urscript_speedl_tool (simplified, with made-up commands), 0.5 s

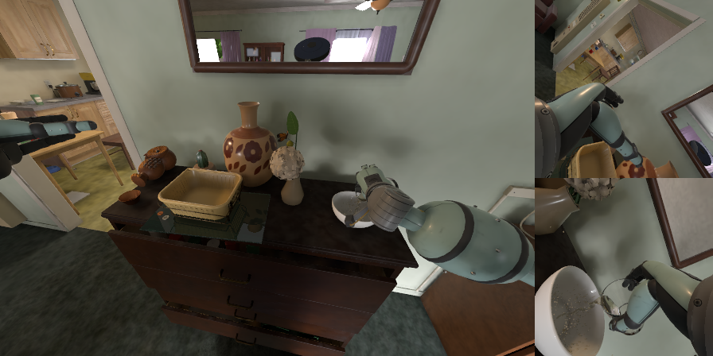R 315 328 440, 54 69 48, -14 -49 86, 70, tips 15 5 125, 21 89 126, 4 91 125, -12 87 122. L -348 93 321, 47 3 88, 88 -8 -47, 96, tips 15 12 123, 21 -106 124, 4 -106 125, -13 -107 122. Camera 457, 0 54 84, 100 0 0

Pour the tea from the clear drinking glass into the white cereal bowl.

right: speedl(in_tool([0.019, -0.005, -0.005, -0.15, -0.29, -0.14]), a=5)
right: rq_move(109)
right: set_thumb([0.000, 0.000, 0.000])
right: set_index([0.000, 0.000, 0.000])
right: set_middle([0.000, 0.000, 0.000])
right: set_ring([0.000, 0.000, 0.000])
left: speedl(in_tool([0.001, 0.000, 0.000, 0.00, 0.00, 0.00]), a=5)
left: rq_move(0)
left: set_thumb([0.000, 0.000, 0.000])
left: set_index([0.000, 0.000, 0.000])
left: set_middle([0.000, 0.000, 0.000])
left: set_ring([0.000, 0.000, 0.000])
